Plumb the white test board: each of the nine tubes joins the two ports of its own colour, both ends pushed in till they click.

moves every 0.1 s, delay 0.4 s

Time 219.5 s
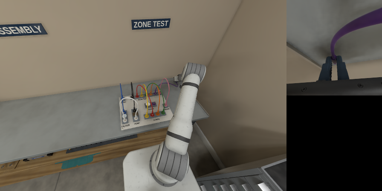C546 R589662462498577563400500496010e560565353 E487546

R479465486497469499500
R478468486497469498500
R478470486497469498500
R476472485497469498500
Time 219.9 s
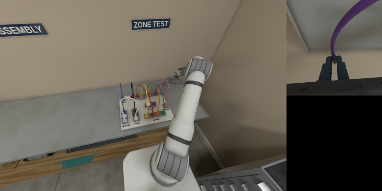C546 R582643458478580556408501462010e561558347 E487546

R476473484498470497500
R475472484499470497500
R474473484499469497500
R473475483498469497500
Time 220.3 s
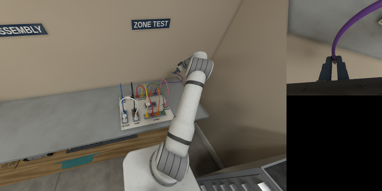C546 R573629452459583537434501425010e561558347 E487546

R472476482498470497500
R472476481499470497500
R472477480500470497500
R471478478501470497500
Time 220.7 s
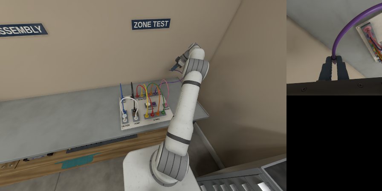C546 R563617445451586515473501404010e558560350 E487546

R471478476501470497500
R472479475501470497500
R474480474501470497500
R476481472502470497500
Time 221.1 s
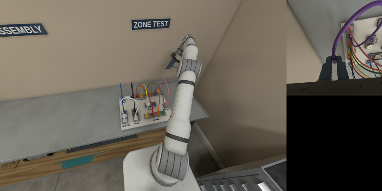C546 R551607437453588492518500402010e551561353 E487546

R479482469502470497500
R483483467503470497500
R487484465503470498500
R493485462503470498500
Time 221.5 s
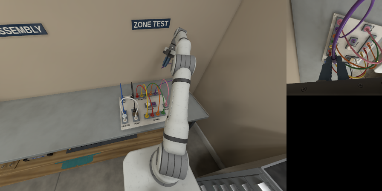C546 R539598427465590475559501419010e542554350 E487546

R498487460503470499500
R503490457504470499500
R507494455504470499500
R512500454504471500500
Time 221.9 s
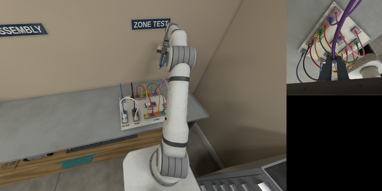C546 R531591413482593467588501453010e534541339 E487546

R516507455504471500500
R516521460505473501500
R514534466505476501500
R510544476505480501500
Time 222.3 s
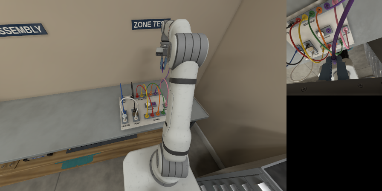C546 R532587394498595468600501496010e530527320 E487546

R505550484505483502500
R501552487505483503500
R499551488506481504500
R496547487507480505500
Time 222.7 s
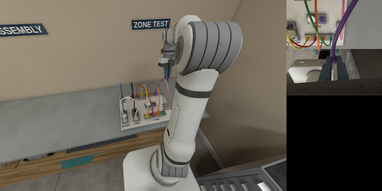C546 R539595377508597477594501535010e529519300 E487546

R493543487507479506500
R492534490507481507500
R491526494507483508500
R490520497506484509500
